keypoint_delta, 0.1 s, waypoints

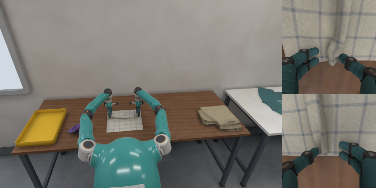R -24 1048 1371, 1 100 -9, -10 9 99, 40, tips 0 -29 145, 12 28 147, -12 28 147. L -287 1044 1343, 1 100 -8, 11 -8 -99, 41, tips 0 29 145, 12 -28 146, -12 -28 147. Base. Camera 1877, 0 52 85, 100 0 0

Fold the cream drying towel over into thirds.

R501480485500506512499498522t500500500i500500500m500501500 L501481484501506512500497521t500500500i500500500m500500500 B500500500
